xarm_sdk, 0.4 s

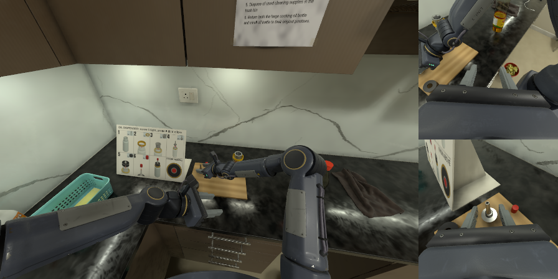R 626 21 53, 57 63 -53, 74 -67 0, 48. L 317 -31 210, 29 -76 -58, -93 -37 2, 52. Base. Camera 60 -3 679, 80 -3 -59, -4 -100 0
right.set_servo_cartesian([626.2, 21.5, 52.9, -179.5, -58.0, 47.5])
right.set_gripper_position(369)
left.set_servo_cartesian([316.6, -31.1, 209.5, 178.2, -54.7, -66.9])
left.set_gripper_position(405)
base.move(0.0, 0.0, 0.0)

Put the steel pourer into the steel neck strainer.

right.set_servo_cartesian([628.1, 22.5, 42.0, -180.0, -57.6, 48.0])
left.set_servo_cartesian([316.4, -31.3, 209.6, 178.3, -54.6, -67.0])
base.move(0.0, 0.1, 0.0)
